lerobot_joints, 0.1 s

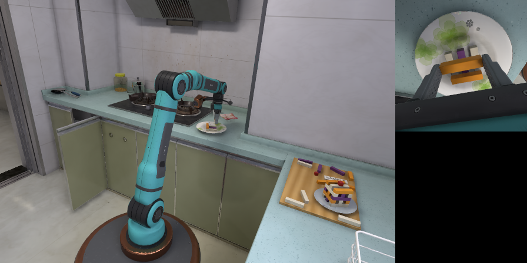R joints 5 14 92 0 74 -119, 787 -67 456, 0 0 -100, -91 -41 0, 69. Base. Camera -697 -561 1030, 85 36 -39, 41 -91 6
{"j1.pos": 5.3, "j2.pos": 13.8, "j3.pos": 91.8, "j4.pos": 0.0, "j5.pos": 74.2, "j6.pos": -119.3, "grip.pos": 63, "forward.pos": 0.0, "left.pos": 0.0, "turn_left.pos": 0.0}

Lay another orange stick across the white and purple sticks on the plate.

{"j1.pos": 5.2, "j2.pos": 14.3, "j3.pos": 94.0, "j4.pos": 0.0, "j5.pos": 71.5, "j6.pos": -119.2, "grip.pos": 61, "forward.pos": -0.1, "left.pos": 0.0, "turn_left.pos": 0.0}
